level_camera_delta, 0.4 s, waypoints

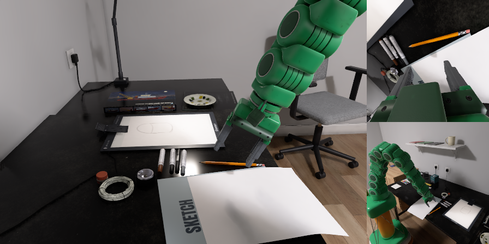R 114 336 541, -40 91 7, 88 40 -24, 72. Camera 406, -1 43 91, 100 2 0

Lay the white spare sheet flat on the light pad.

R626500483506465543495
